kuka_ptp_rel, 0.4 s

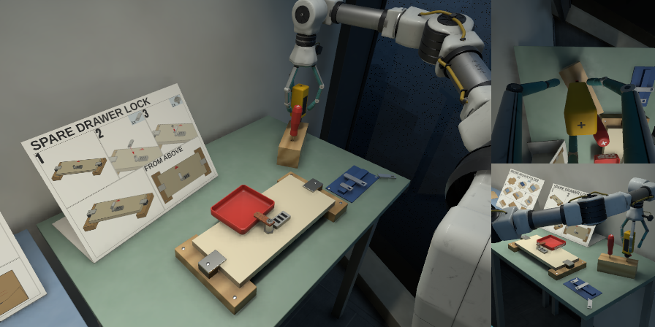R joints 123 52 -119 60 -73 91 33, 656 -436 150, 0 -1 -100, -88 48 0, 64, tips 0 -38 200, 34 19 199, -33 19 199. Torso joints 250. Base. Camera 84 406 625, 56 -59 -58, -71 -71 3

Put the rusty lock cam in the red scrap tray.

PTP_REL {A1 4.87, A2 -0.86, A3 -0.71, A4 -2.47, A5 1.56, A6 4.80, A7 -1.77}
GRIP(65.9)
